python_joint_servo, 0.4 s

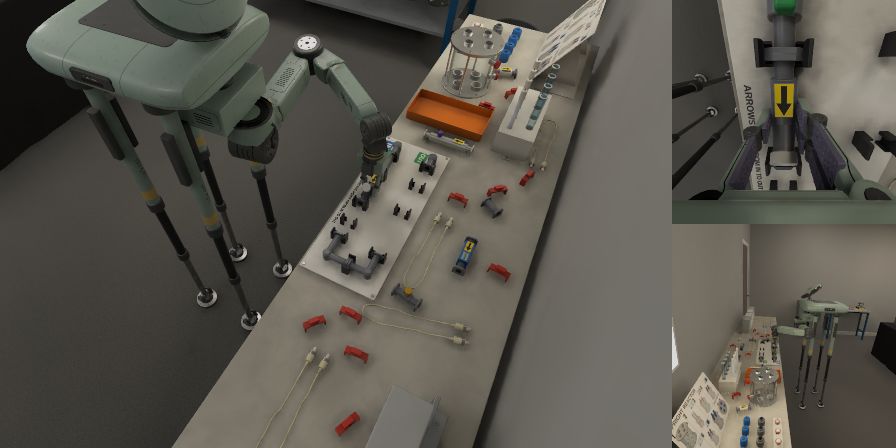R joints -96 99 89 135 83 85 -125, 524 161 38, 0 0 -100, 100 -7 0, 28. Torso joints 618. Base. Camera 805 -709 1080, -25 53 -81, 91 41 -1
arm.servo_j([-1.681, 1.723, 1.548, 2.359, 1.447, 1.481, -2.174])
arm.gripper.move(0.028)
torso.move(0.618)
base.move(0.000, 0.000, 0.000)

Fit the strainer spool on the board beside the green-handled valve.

arm.gripper.move(0.044)
